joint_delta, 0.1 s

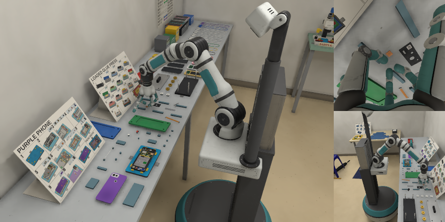R joints 25 35 94 0 51 161, 580 -247 24, 0 0 -100, -99 11 0, 22, tips 0 -19 132, 113 -37 129, 11 16 132, -11 16 133, -113 -37 129. Torso joints 521. Base. Camera 33 1184 1033, 23 -79 -57, -96 -29 1

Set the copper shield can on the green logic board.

R503527478500495491501t500500500i500500500m500500500r500501499l500500500 B500500500
